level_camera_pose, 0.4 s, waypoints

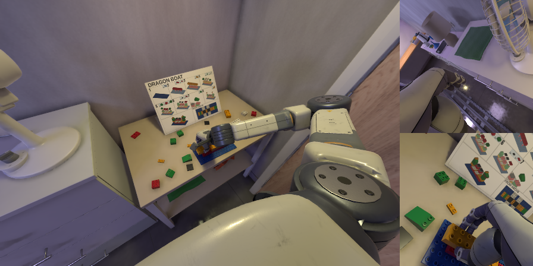R 15 539 386, 0 100 1, -47 -1 88, 26, tips 15 26 124, 24 66 125, 7 67 125, -10 42 56, -22 42 51. L -345 79 41, -1 100 -6, 100 2 4, 96, tips 15 12 123, 21 -106 124, 4 -106 125, -13 -107 122, -28 -104 102. Base. Head -29 48. Camera 601, 0 74 67, 100 0 0
R504635346500600501453499588026t500500500i500500500m500500500r500500500l500500500 L414520260499600494600502504096t500500500i500500500m500500500r500500500l500500500 B500500500 E500500

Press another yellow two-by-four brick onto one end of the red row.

R504635346500600500453500588011t503525491i498487496m499487495l501499501
